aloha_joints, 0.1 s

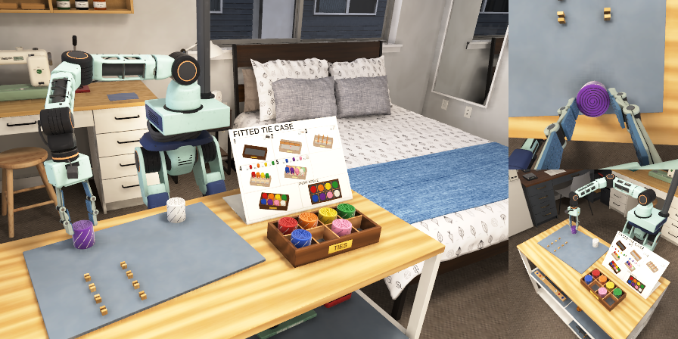R joints 92 84 78 81 -78 72 -30, 417 -456 859, 13 5 -99, 28 -96 -1, 54. Torso joints 397. Base. Camera 1470 -558 1474, -77 48 -42, 51 86 4
[1.604, 1.474, 1.356, 1.406, -1.359, 1.255, -0.528, 0.39, 0.397, 0.000, 0.000, 0.000]

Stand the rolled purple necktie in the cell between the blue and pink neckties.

[1.611, 1.468, 1.383, 1.411, -1.361, 1.282, -0.524, 0.32, 0.398, 0.000, 0.000, 0.000]
